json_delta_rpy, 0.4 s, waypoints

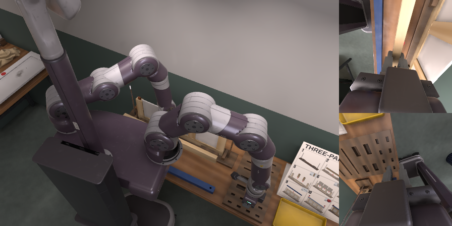R 100 -538 150, 0 0 -100, -99 17 0, 21. L 289 -113 171, -2 0 -100, 98 -18 -2, 19. Base. Camera -400 -393 1276, 58 22 -78, 34 -94 -2

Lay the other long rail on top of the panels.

{"right": {"position": {"x": -0.2, "y": 0.7, "z": 2.5}, "rotation": {"roll": -0.1, "pitch": 0.0, "yaw": 0.0}}, "left": {"position": {"x": 73.1, "y": -11.9, "z": 81.3}, "rotation": {"roll": 0.7, "pitch": -1.1, "yaw": 0.5}, "grip": 0.00}}
